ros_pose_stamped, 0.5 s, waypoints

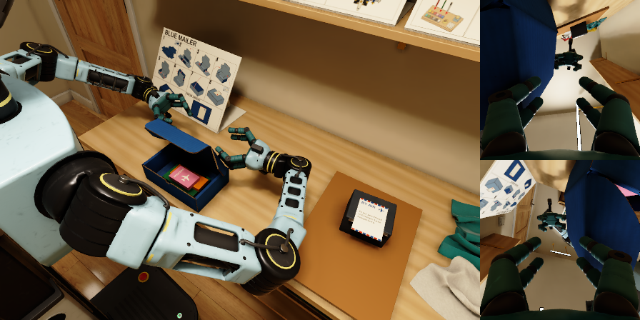R 469 -107 177, -14 99 -4, -94 -15 -31, 55, tips 18 -35 131, 19 36 131, -19 35 131, -19 -35 131. L 461 96 177, -8 -100 -3, 95 -8 31, 55, tips 19 35 131, 19 -36 131, -19 -35 131, -19 35 131. Base. Camera 21 -523 743, 54 44 -72, 65 -76 2
right_pose: {position: {x: 0.4687, y: -0.1072, z: 0.1768}, orientation: {x: -0.613, y: 0.379, z: 0.446, w: 0.531}}
right_gripper: {position: 0.0552}
right_thumb: {thumb_x: 0.0183, thumb_y: -0.0353, thumb_z: 0.1313}
right_index: {index_x: 0.0186, index_y: 0.0360, index_z: 0.1310}
right_middle: {middle_x: -0.0186, middle_y: 0.0346, middle_z: 0.1309}
right_ring: {ring_x: -0.0186, ring_y: -0.0352, ring_z: 0.1310}
left_pose: {position: {x: 0.4614, y: 0.0956, z: 0.1769}, orientation: {x: 0.595, y: 0.400, z: -0.431, w: 0.547}}
left_gripper: {position: 0.0546}
left_thumb: {thumb_x: 0.0187, thumb_y: 0.0352, thumb_z: 0.1310}
left_index: {index_x: 0.0186, index_y: -0.0356, index_z: 0.1310}
left_middle: {middle_x: -0.0186, middle_y: -0.0352, middle_z: 0.1310}
left_ring: {ring_x: -0.0186, ring_y: 0.0350, ring_z: 0.1309}
base: {forward: 0.0000, left: 0.0000, turn_left: 0.000}

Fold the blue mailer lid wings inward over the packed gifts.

right_pose: {position: {x: 0.4754, y: -0.1098, z: 0.1764}, orientation: {x: -0.598, y: 0.395, z: 0.462, w: 0.522}}
right_gripper: {position: 0.0371}
right_thumb: {thumb_x: 0.0182, thumb_y: -0.0243, thumb_z: 0.1313}
right_index: {index_x: 0.0186, index_y: 0.0261, index_z: 0.1309}
right_middle: {middle_x: -0.0186, middle_y: 0.0241, middle_z: 0.1309}
right_ring: {ring_x: -0.0186, ring_y: -0.0242, ring_z: 0.1310}
left_pose: {position: {x: 0.4673, y: 0.1010, z: 0.1758}, orientation: {x: 0.583, y: 0.414, z: -0.445, w: 0.539}}
left_gripper: {position: 0.0362}
left_thumb: {thumb_x: 0.0187, thumb_y: 0.0247, thumb_z: 0.1310}
left_index: {index_x: 0.0186, index_y: -0.0248, index_z: 0.1312}
left_middle: {middle_x: -0.0186, middle_y: -0.0247, middle_z: 0.1310}
left_ring: {ring_x: -0.0186, ring_y: 0.0245, ring_z: 0.1309}
base: {forward: 0.0001, left: -0.0002, turn_left: 0.000}
